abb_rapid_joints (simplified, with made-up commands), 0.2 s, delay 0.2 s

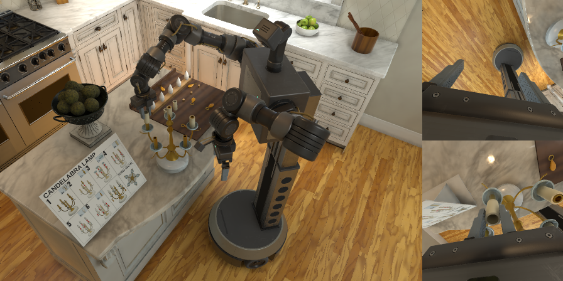R joints 116 4 -121 75 -68 32 35, 602 -101 310, 0 0 -100, -82 -57 0, 26. L joints 159 50 -131 131 -78 41 159, 360 361 441, 0 0 -100, 0 -100 0, 110. Torso joints 918. Base. Camera 581 1066 1341, -17 -67 -73, -98 21 4
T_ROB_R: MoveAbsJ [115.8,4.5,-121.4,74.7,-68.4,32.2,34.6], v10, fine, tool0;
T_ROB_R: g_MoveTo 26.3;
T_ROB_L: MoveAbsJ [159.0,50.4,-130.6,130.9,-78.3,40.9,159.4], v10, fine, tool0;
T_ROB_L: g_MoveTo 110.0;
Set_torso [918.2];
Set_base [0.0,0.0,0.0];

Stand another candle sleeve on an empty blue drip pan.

T_ROB_R: MoveAbsJ [112.0,5.0,-121.4,75.6,-66.5,28.1,35.7], v100, fine, tool0;
T_ROB_R: g_MoveTo 20.3;
T_ROB_L: MoveAbsJ [159.1,50.4,-130.6,131.0,-78.3,40.9,159.4], v10, fine, tool0;
Set_base [-0.1,0.0,0.0];
